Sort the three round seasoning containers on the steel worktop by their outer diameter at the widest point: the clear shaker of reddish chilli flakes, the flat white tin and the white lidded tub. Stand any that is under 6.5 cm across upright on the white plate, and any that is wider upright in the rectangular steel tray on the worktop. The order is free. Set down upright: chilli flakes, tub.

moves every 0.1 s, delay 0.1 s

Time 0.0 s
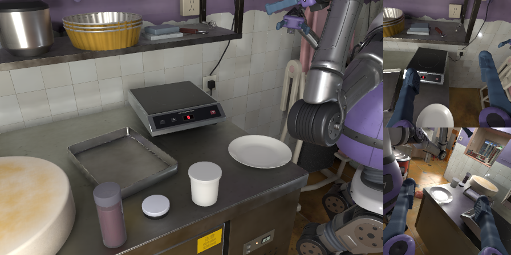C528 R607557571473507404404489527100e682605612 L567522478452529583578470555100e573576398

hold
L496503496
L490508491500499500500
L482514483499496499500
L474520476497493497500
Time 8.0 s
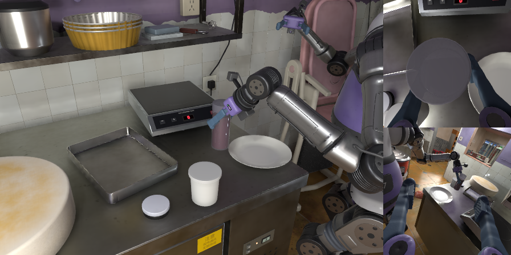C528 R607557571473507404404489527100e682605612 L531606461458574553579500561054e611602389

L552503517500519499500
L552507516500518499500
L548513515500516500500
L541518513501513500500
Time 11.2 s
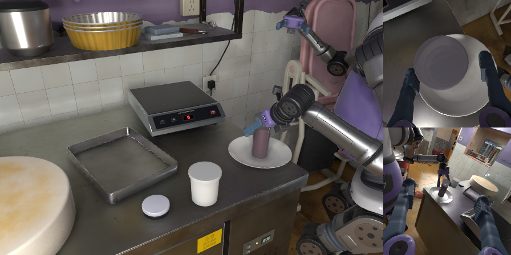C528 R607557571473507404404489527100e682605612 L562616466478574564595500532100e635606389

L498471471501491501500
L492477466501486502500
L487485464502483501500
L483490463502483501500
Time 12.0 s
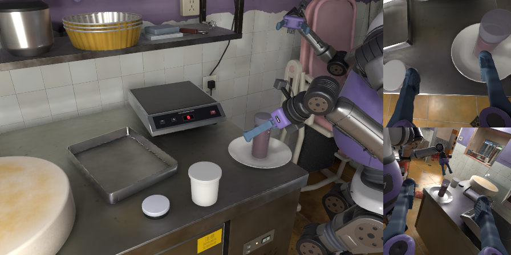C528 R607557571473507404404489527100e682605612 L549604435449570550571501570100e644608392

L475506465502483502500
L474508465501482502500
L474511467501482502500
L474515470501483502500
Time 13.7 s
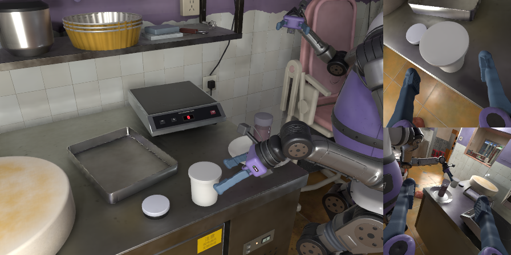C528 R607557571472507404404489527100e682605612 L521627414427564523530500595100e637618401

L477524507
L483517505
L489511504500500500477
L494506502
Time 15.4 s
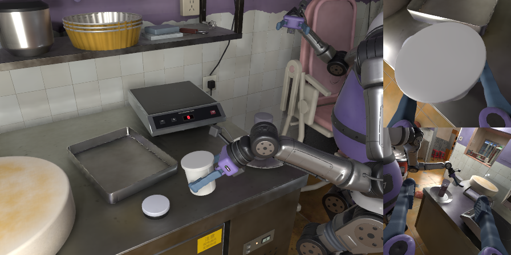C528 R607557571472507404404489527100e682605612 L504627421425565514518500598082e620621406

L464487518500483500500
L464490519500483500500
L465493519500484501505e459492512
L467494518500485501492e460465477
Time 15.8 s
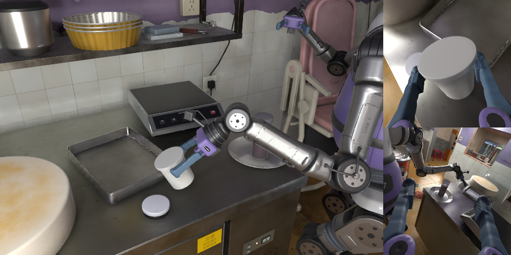C528 R607557571472507404404489527100e682606612 L488622429424565494492500600082e601620414

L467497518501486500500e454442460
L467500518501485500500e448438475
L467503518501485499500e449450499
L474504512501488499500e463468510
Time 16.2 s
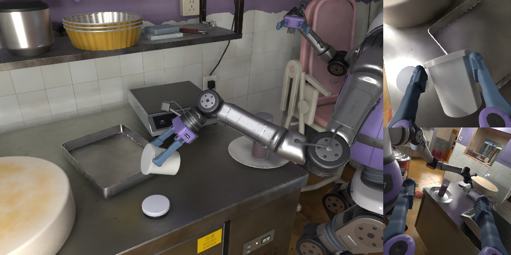C528 R607557571472507404404489527100e683605612 L474622437427564476469500595074e579597405

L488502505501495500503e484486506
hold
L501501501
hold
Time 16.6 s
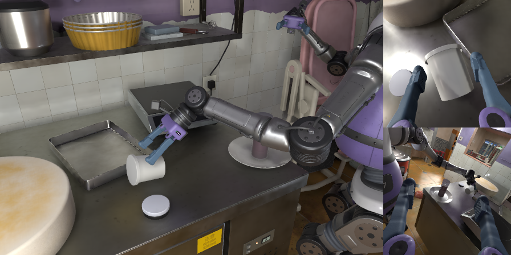C528 R607557571472507404404489527100e682605612 L470622438428564473465500594077e575593406

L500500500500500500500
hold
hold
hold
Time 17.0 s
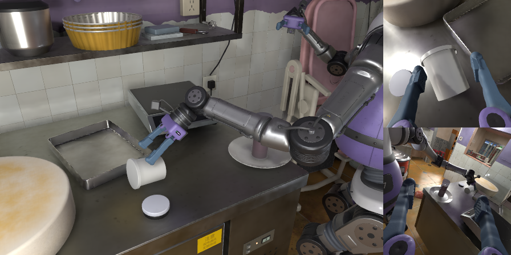C528 R607557571472507404404489527100e682605612 L470622438428564473465500594077e575593406

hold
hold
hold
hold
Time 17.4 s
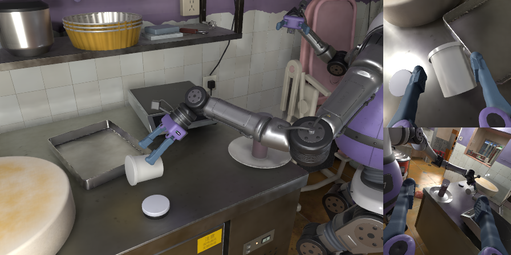C528 R607557571472507404404489527100e682605612 L470622438428564473465500594077e575593406

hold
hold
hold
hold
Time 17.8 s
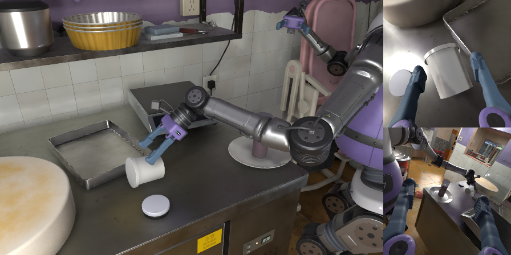C528 R607557571472507404404489527100e682605612 L470622438428564473465500594077e575593406

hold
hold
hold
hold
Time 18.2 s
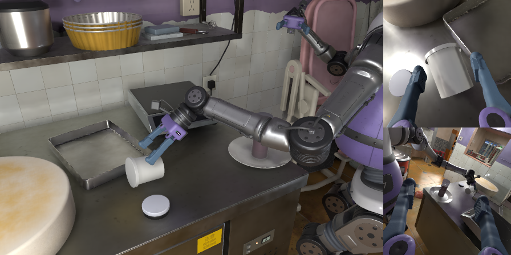C528 R607557571472507404404489527100e682605612 L471622438428564473465500594077e575593406

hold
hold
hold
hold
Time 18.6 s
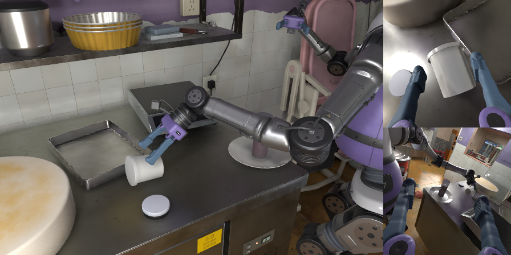C528 R607557571472507404404489527100e682605612 L471622438428564473465500594077e575593406

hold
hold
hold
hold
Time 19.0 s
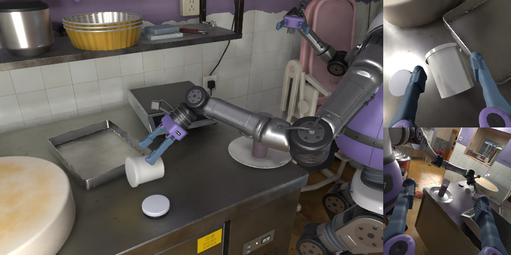C528 R607557571472507404404489527100e682605612 L470622438428564473465500594077e575593406

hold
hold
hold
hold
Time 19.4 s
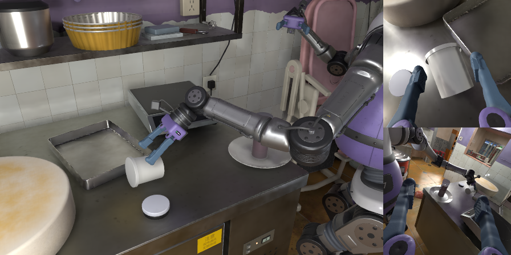C528 R607557571472507404404489527100e682605612 L470622438428564473465500594077e575593406

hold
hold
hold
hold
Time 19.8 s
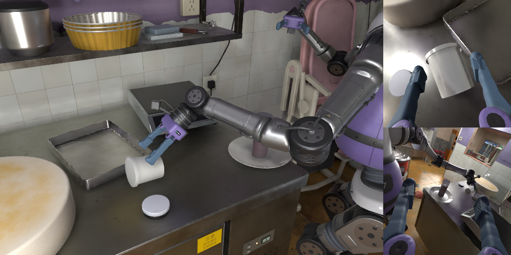C528 R607557571472507404404489527100e682605612 L470622438428564473465500594077e575593406

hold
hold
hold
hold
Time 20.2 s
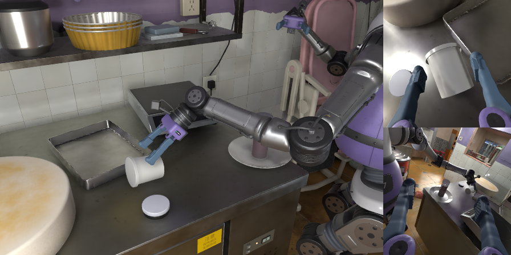C528 R607557571472507404404489527100e682605612 L470622438428564473465500594077e575593406

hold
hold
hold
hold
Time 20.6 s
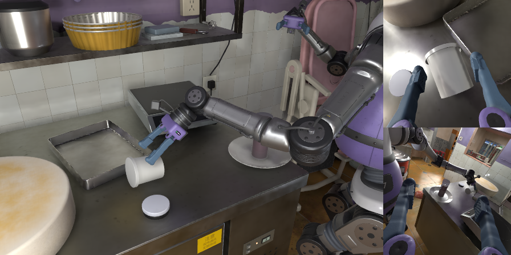C528 R607557571472507404404489527100e682605612 L470622438428564473465500594077e575593406

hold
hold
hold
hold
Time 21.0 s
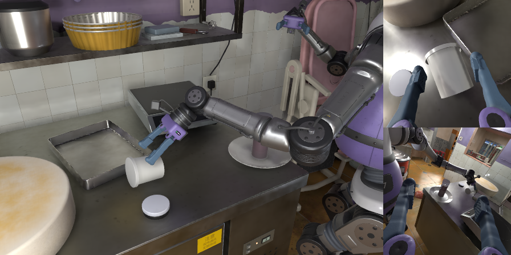C528 R607557571472507404404489527100e682605612 L470622438428564473465500594077e575593406

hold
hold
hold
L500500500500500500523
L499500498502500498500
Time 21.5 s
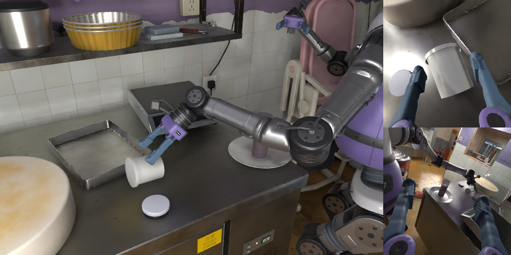C528 R607557571472507404404489527100e682605612 L470622438428564473465500594077e575593406

L499500495505500495500e497489495
L499499493508500493500e495482491
L498499492510501490500e495485494
L498500492512501488500
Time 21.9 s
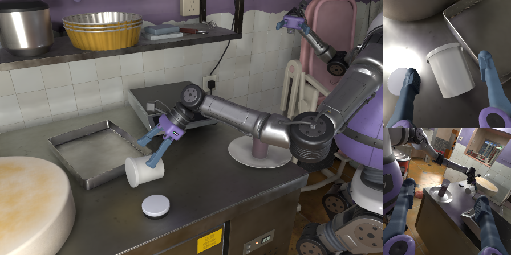C528 R607557571472507404404489527100e682606612 L470622435436574481465493593100e573588404

L498501492513501488500
L498503493513501488500
L497505494513500488500
L497508496512500488500
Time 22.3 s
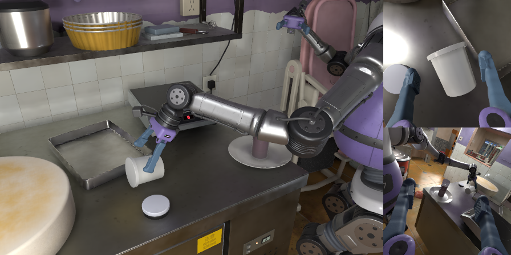C528 R607557571472507404404489527100e682605612 L469623432450587498463481591100e571586406

L498510499512501488500
L499511501513501488500
L499510503513501488500
L499510504513501488500
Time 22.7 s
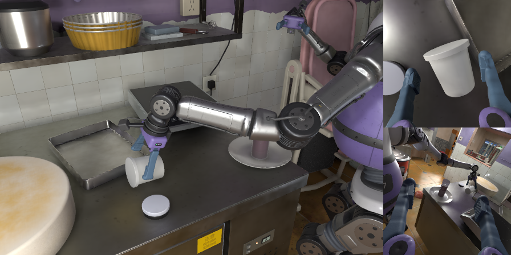C528 R607557571472507404404489527100e682605612 L468628432467593516460471587100e565585414

L499510505512500488500
L498515506508500491500
L497518507505500495500
L497517505
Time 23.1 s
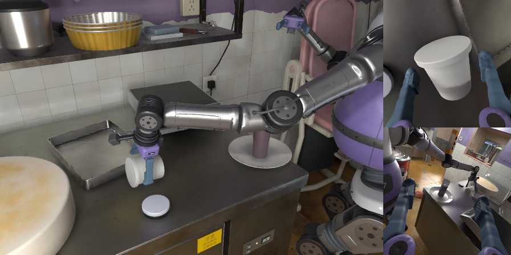C528 R607557571472507404404489527100e682606612 L467634435480593530456464582100e558581425

L498513503500500500480
L499508502
L499504501
L499502500
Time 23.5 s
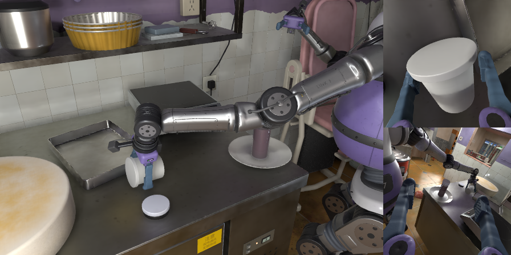C528 R607557571472507404404489527100e682605612 L467638436480593530456464582081e557581427

hold
hold
hold
hold
L500500500500500500494
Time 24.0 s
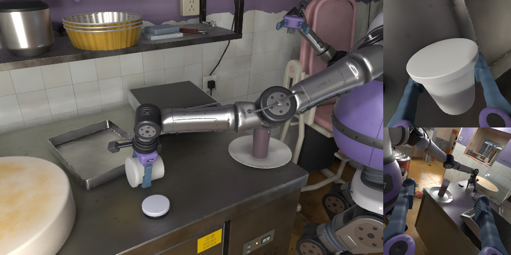C528 R607557571472507404404489527100e682605612 L466638436480593530456464582080e557581428

hold
hold
hold
hold
L500500500500500500495
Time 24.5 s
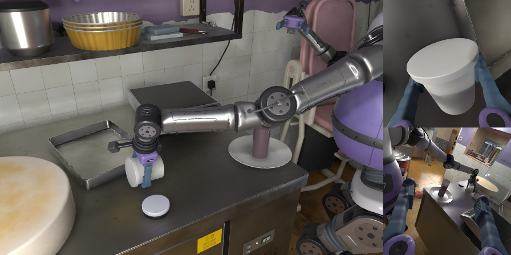C528 R607557571473507404404489527100e682605612 L466638436480593530456464582078e557581427

hold
hold
L500494500
L500488500
L500482499499501504500
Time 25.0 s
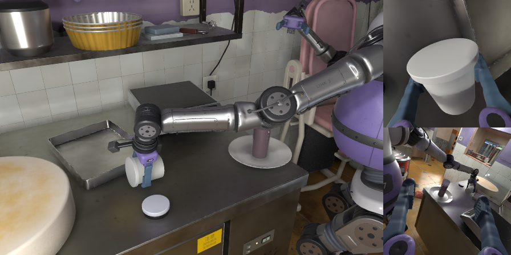C528 R607557571473507404404489527100e682606612 L466636436480593530456464582078e557581427

L499479500499503508500
L498480500498505512500
L498482501498506514500
L498483502498506515500e516511479
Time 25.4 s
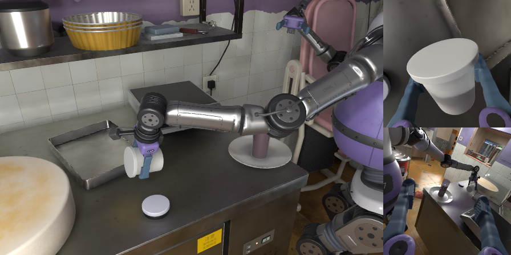C528 R607557571473507404404489527100e682605612 L466629436471591528464462585078e562584419

L496482502497505515500
L494483503497505515500
L494484504498506515500
L493485506498506515500
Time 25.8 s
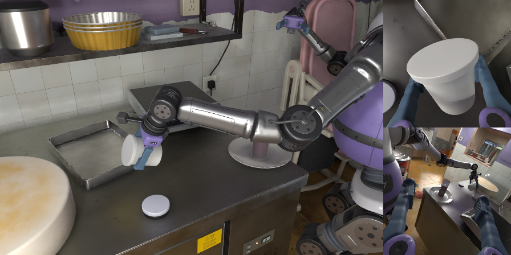C528 R607557571473507404404489527100e682605612 L464620437451583528482459590077e570588409

L491486507497506514500
L490488508497505515500
L489489510497505515500
L489492511497506515500
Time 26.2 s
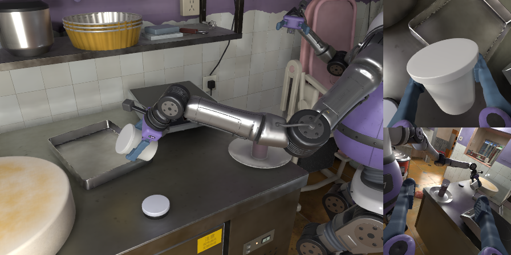C528 R607557571473507404404489527100e682605612 L460615441436571529499461592077e572590407

L488493510497506515500
L487494511498505515500
L487495512498505515500
L488497512497506515500
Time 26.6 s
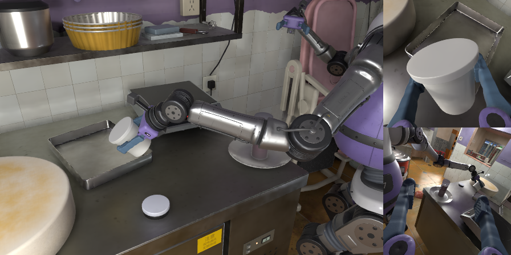C528 R607557571472507404404489527100e682605612 L454611446424556533516467593077e573593409

L488498511497506515500
L487499511497505515500
L487500512497505515500
L488502512498506515500
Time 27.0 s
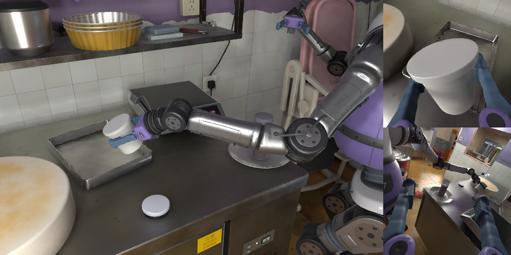C528 R607557571472507404404489527100e682605612 L449611451416540537530477592077e573597413

L489503511498506515500
L490506509497506515500
L491509508497505515500
L493510507497505514500
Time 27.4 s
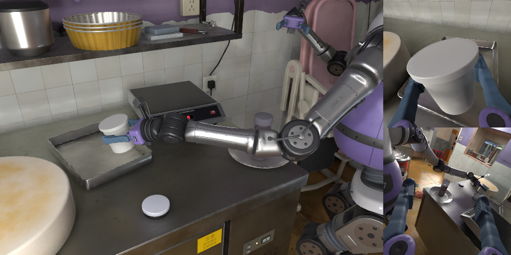C528 R607557571472507404404489527100e682605612 L444613455413522544543488590077e571602422

L495512505497504513500
L497512503497503510500
L499512503498502506500
L500507502
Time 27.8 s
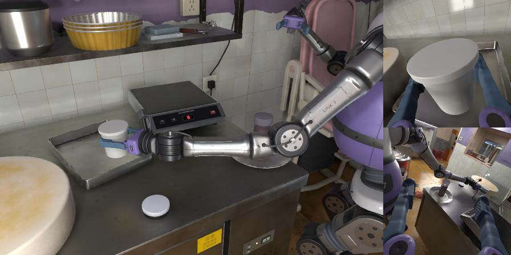C528 R607557571472507404404489527100e682605612 L442618457413510548548498588077e570606432

L500502501499500501500
hold
hold
hold
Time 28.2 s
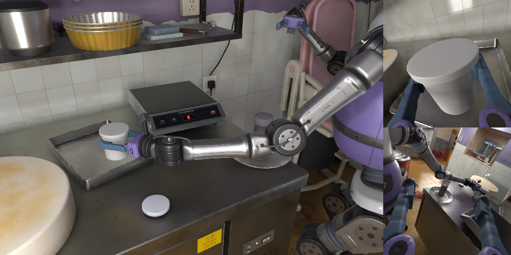C528 R607557571472507404404489527100e682605612 L442619458413508549549500587077e569606434

hold
hold
L500506500
L500513500
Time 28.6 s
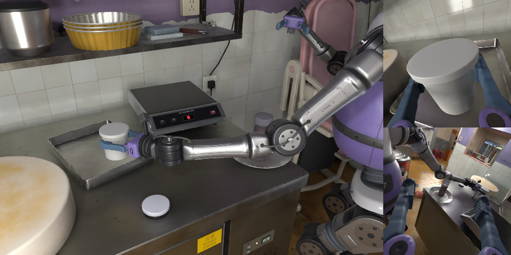C528 R607557571472507404404489527100e682605612 L442620458413508549549500587077e569606435

L500518500
L500518500
L500514500
L500509500
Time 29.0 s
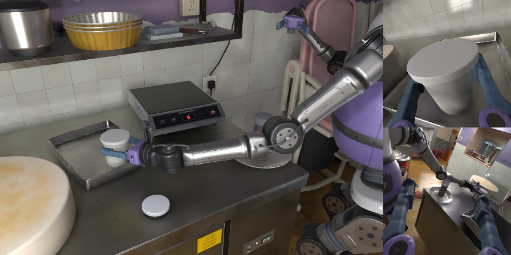C528 R607557571472507404404489527100e682605612 L442626457413508549549500587077e568605438

L500505500
L500504500
L500502500
hold
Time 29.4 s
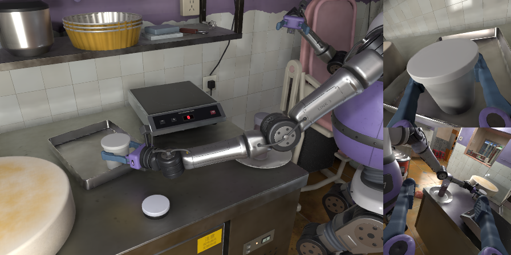C528 R607557571472507404404489527100e682605612 L442629457413508549549500587077e567604439

hold
hold
L500501500500500500523
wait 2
L500501500
hold
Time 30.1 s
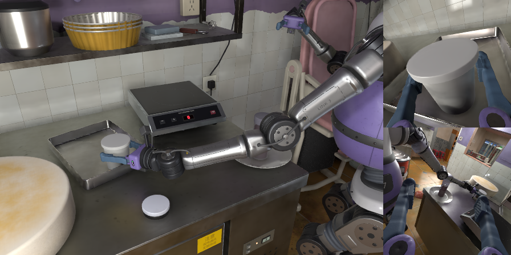C528 R607557571472507404404489527100e682605612 L442630457413508549549500587100e567604439

hold
hold
hold
L508497495
L516495489499500499500
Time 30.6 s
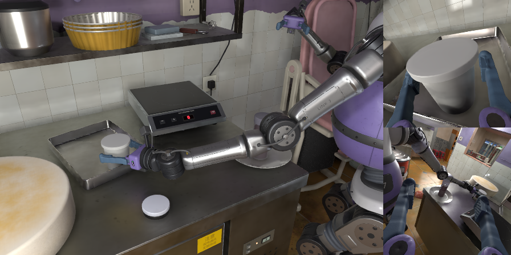C528 R607557571473507404404489527100e682605612 L443629457413508548549500587100e569606438

L520495486497500495500
L521494488494500490500
L518496492492501486500e513487449
L514498495492501484500
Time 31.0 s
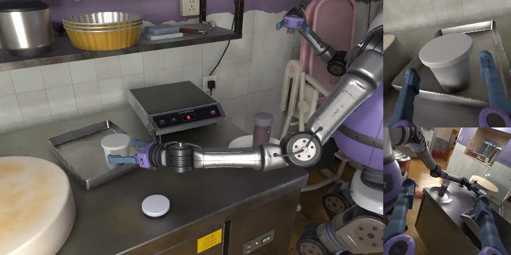C528 R607557571473507404404489527100e682605612 L452627452415524547549501587100e578607419

L512499495492500483500
L513500494492500483500
L513499494492500483500
L513499495491499483500
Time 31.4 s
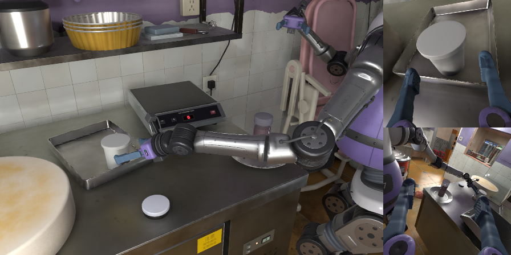C528 R607557571473507404404489527100e682606612 L457627449425550543549500587100e576593405

L512499495492495484500
L512499496493492485500
L511500497494489487500
L509499498496486489460
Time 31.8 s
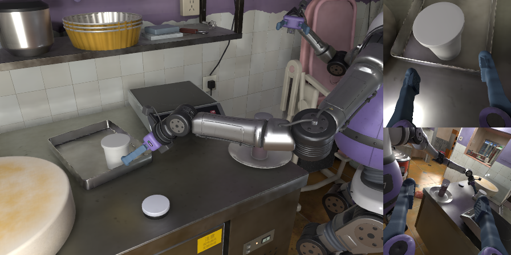C528 R607557571473507404404489527100e682605612 L463627448434570528539500592100e573585403

L508499499497484491460
L508499500498482493460
L508500502499482495460
L508500503500482496461e497509510
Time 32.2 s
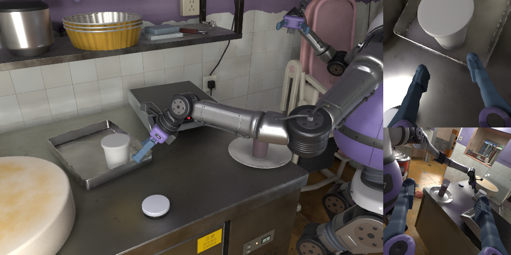C528 R607557571473507404404489527100e682605612 L466627447437578508514501599051e571585405

L508500504501481498500
L506500505500481499500
L505500506500481500500
L505501506500481500500
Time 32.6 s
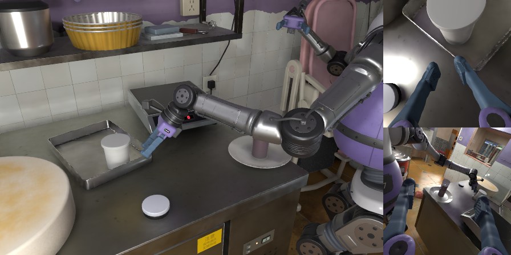C528 R607557571472507404404489527100e682606612 L469626449439579493489500599026e570589409

L505502507500481500500
L503502507500481500500e490501519
L500503507500482500500e487493518
L497503505500482500500e485492520
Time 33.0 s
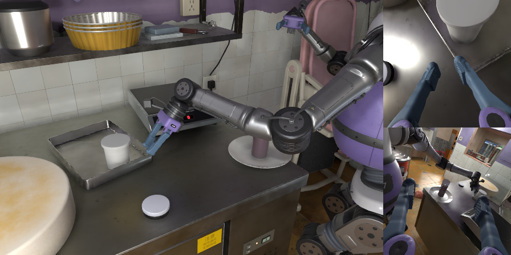C528 R607557571472507404404489527100e682605612 L470627452444579474458500591026e565591419

L495505504500482500500e485494524
L492505503500483500500e486494526
L489505502500487500500e488494525
L489504500500492500500e491495520
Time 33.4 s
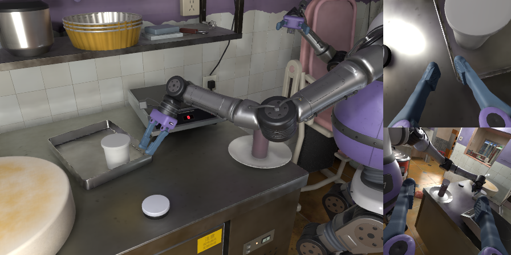C528 R607557571472507404404489527100e682605612 L467629454452579461437500578026e559588430

L494502500
hold
L500500500500500500500
hold
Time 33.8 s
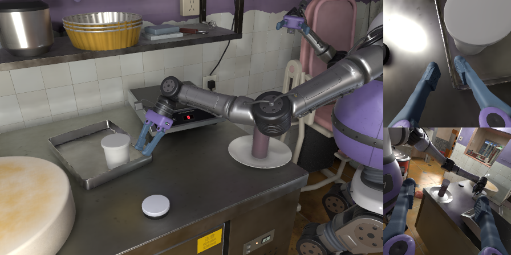C528 R607557571472507404404489527100e683605612 L465630454454579460435500576026e558587433

hold
L499505499500500500494
L498511498e499499501
L497517498e498497501
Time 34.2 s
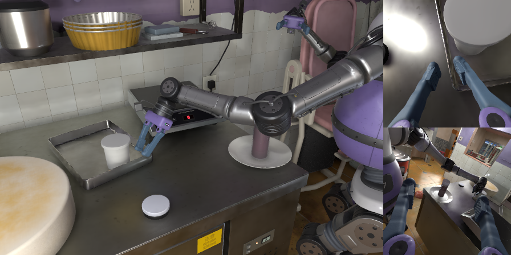C528 R607557571472507404404489527100e682605612 L465632454454579460434500576020e558587433

L496518498e498497502
L497515499e499498503
L498510499500500500480e499498502
L499506499e499498500
